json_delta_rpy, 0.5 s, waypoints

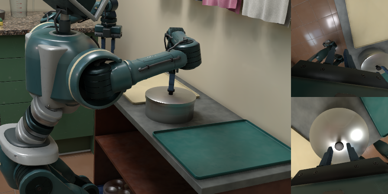R 495 22 889, 0 0 -100, -60 -80 0, 44. L 340 296 970, 1 0 -100, 79 -61 1, 27. Base. Camera -472 -1311 1441, 50 79 -35, 85 -52 6

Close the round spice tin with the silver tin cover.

{"right": {"position": {"x": -75.4, "y": 9.4, "z": 56.5}, "rotation": {"roll": -0.1, "pitch": 0.1, "yaw": 0.1}}, "left": {"position": {"x": -0.2, "y": 0.0, "z": 0.1}}}
